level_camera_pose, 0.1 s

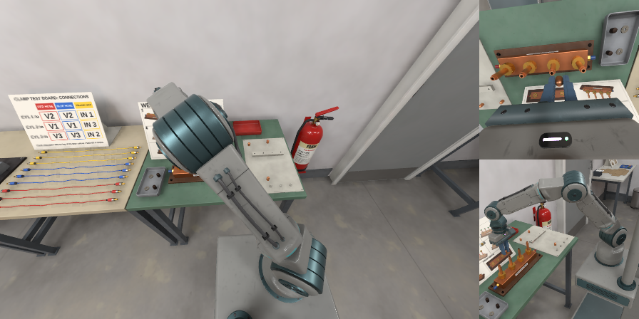R -233 493 483, 1 100 0, -100 1 -7, 15. Base. Head -2 50. Camera 678, 0 76 65, 100 0 0
R442623371501600500400501493015 B500500500 E500500

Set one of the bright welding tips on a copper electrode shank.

R431624372500600500400500493000 E501500
